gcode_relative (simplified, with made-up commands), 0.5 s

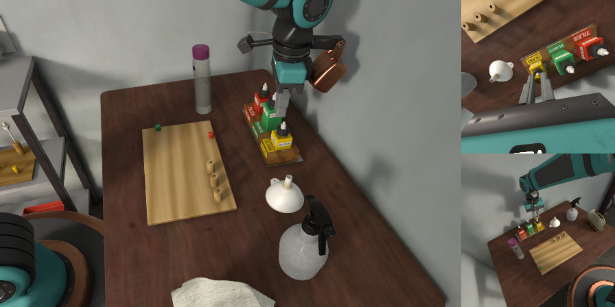R 671 -58 130, -1 1 -100, 51 86 0, 12. Camera 291 -460 522, 39 60 -70, 85 -52 2

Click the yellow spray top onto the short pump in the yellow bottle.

G91 G1 X3.2 Y-3.1 Z-7.3 A0.1 B-0.2 C0.4 S0.2
